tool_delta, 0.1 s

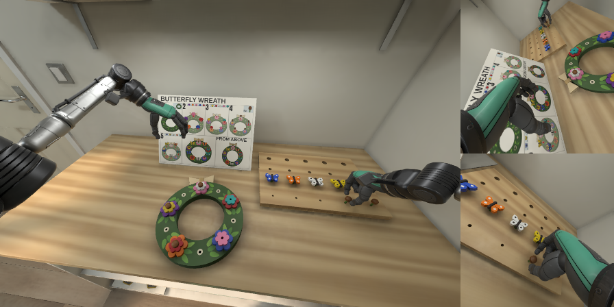R 387 426 299, -1 100 0, 13 0 99, 13, tips 15 27 125, 15 67 125, 7 44 74, -10 40 66, -21 39 59. L -223 304 484, 0 100 0, -100 0 -9, 78, tips 15 0 124, 21 -93 125, 4 -93 125, -12 -93 122, -27 -91 108. Base. Head 3 32. Camera 482, 0 63 78, 100 1 0

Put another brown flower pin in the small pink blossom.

R500500505500500500493t500506500i500495500m500500499r500500500l500500500 L500500500500500500501t500500500i500500500m500500500r500500500l499497498 B500500500
